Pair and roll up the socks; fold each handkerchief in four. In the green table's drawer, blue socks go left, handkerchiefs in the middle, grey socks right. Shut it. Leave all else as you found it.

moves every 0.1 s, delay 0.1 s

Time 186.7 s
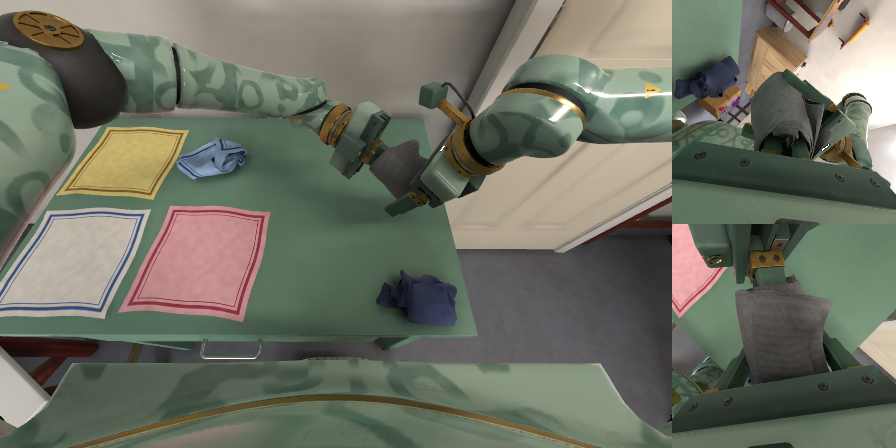C560 R529589317466591525560500580086e617527284 L530580316578522442541411521007e436535309 E500560

hold
R500500499500500500497
hold
R500500499500500500497
hold
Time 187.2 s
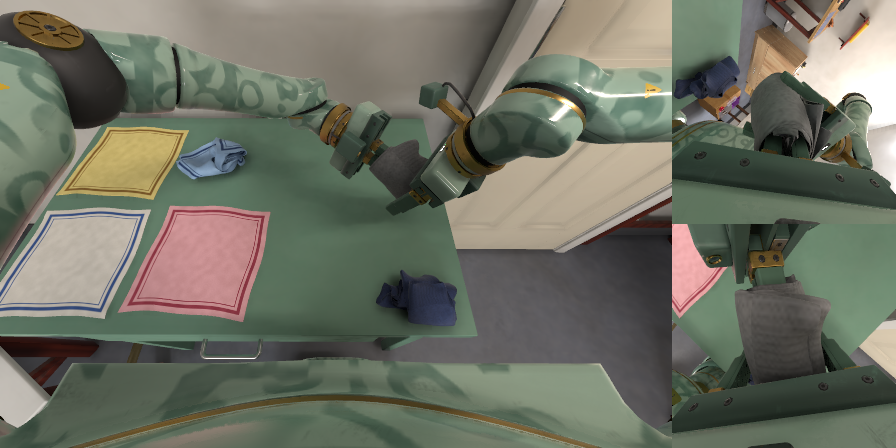C560 R529589317466591525560500580077e617528284 L530580316578522442541411521007e436535309 E500560

R500499500500500500497
hold
R500499499500500500497
hold
R499500499500500500497
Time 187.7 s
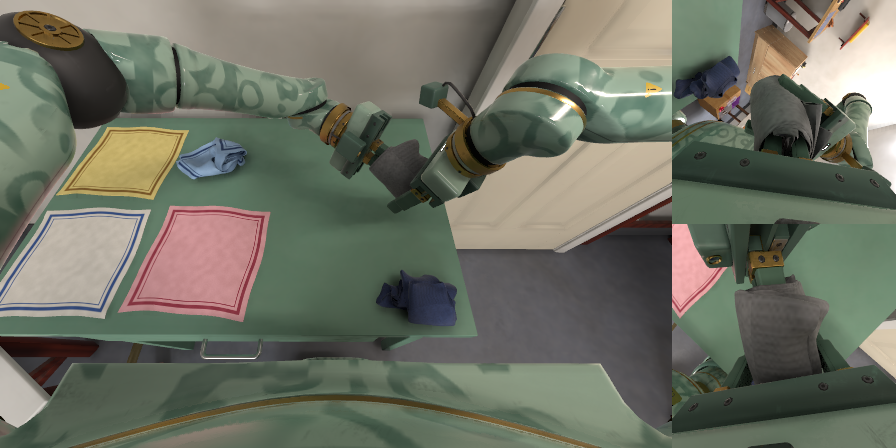C560 R529589317466591525560500580071e617527284 L530580316578522442541411521007e436535309 E500560

hold
R500499500500500500497
hold
R500499499501500500497
hold
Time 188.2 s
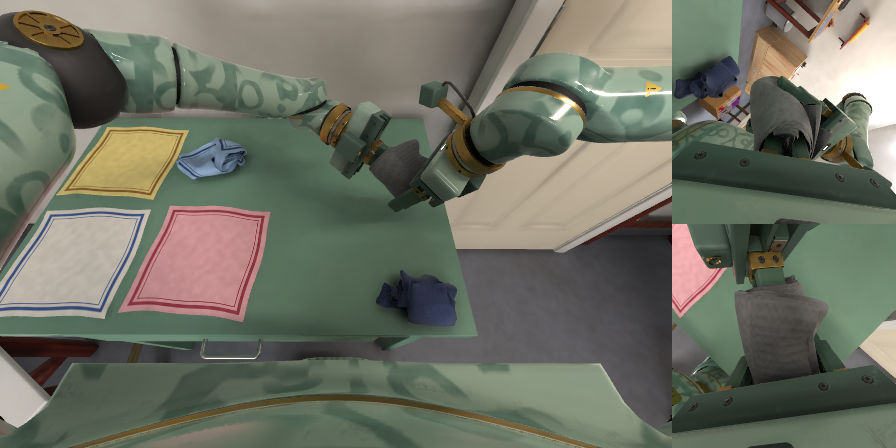C560 R529589317466591525560500580062e617528284 L530580316578522442541411521007e436535309 E500560

R500500499500500500497
hold
R500500500500500500497
hold
R499499499500500500497
